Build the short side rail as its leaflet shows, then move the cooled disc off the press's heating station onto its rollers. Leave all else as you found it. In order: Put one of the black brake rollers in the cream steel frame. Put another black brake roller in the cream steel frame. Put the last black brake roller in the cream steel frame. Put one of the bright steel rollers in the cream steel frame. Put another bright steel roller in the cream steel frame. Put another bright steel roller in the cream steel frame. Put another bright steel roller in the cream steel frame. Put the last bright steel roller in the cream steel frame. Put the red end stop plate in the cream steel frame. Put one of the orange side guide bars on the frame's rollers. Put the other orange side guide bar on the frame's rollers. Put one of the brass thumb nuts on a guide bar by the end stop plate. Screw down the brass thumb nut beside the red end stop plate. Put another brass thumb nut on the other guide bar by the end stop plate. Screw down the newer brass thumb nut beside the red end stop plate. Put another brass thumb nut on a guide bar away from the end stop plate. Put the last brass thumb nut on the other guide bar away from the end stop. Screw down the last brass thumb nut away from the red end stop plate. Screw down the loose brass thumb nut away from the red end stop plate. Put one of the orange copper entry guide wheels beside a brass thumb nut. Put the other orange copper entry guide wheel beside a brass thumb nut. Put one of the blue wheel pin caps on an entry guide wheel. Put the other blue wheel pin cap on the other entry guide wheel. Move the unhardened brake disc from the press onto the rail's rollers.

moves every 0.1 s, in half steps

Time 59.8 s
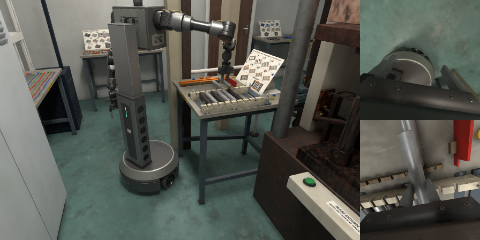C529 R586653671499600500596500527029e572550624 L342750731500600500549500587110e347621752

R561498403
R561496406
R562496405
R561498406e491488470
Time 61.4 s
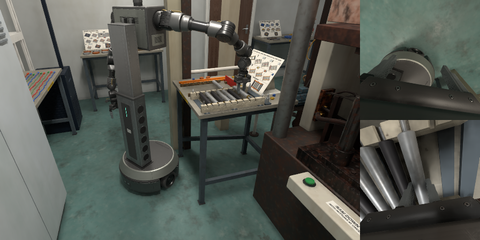C529 R608660637500600500596500527029e568549612 L342750731500600500549500587110e347621753

R499530502
R498520499501500498510
R498508499501500498507
hold
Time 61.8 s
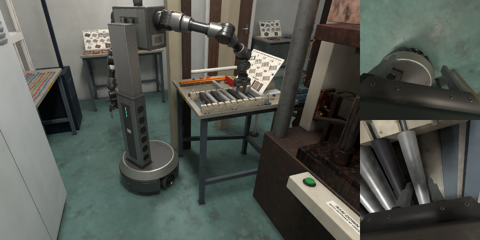C529 R608663636500600500596500527039e568552614 L342750731500600500549500587110e347621753

hold
hold
hold
hold
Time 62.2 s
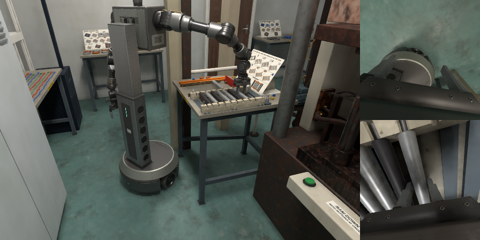C529 R608663637500600500596500527036e568552614 L342750731500600500549500587110e347621753

hold
R498466503
R494436513
R482438541
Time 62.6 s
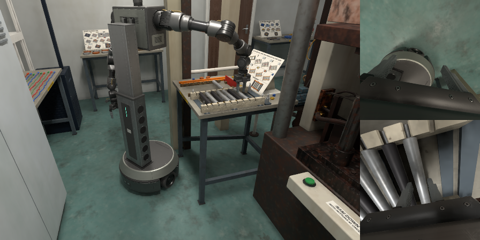C529 R607655638501600500596499527036e568548611 L342750731500600500549500587110e347621753

R467464570
R460484591499500502500
R460496598
R457500599
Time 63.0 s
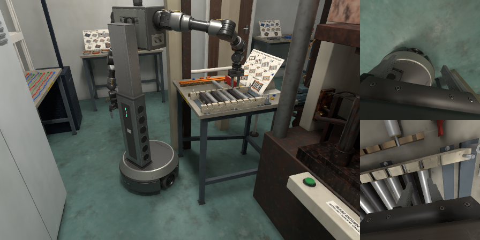C529 R599652657500600500596500527036e569547615 L342750731500600500549500587110e347621753

R457500596e516506552
R455498595e517506560
R457498596e515508563
R455500598e513512569
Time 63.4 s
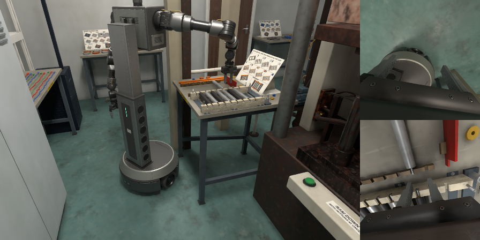C529 R590652676500600500596500527036e572549627 L342750731500600500549500587110e347621753

R457500596
R457500596
R459502593
R461508587
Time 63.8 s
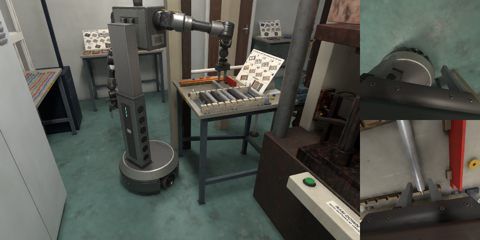C529 R581652696500600500596500527036e574552642 L342750731500600500549500587110e347621753

R464514575
R480512544
R492506519
hold
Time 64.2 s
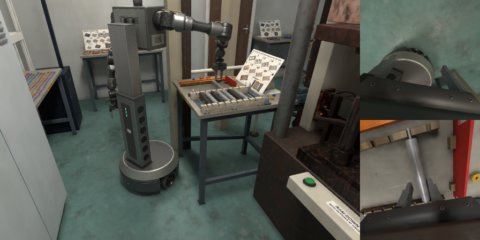C529 R577654704500600500596500527036e573555652 L342750731500600500549500587110e347621753

hold
hold
R500522500
R499548497
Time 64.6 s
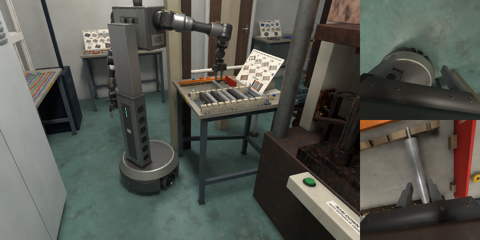C529 R577657704500600500596500527036e573555652 L342750731500600500549500587110e347621753

R499564497
R501562498
R500548500
R500528500
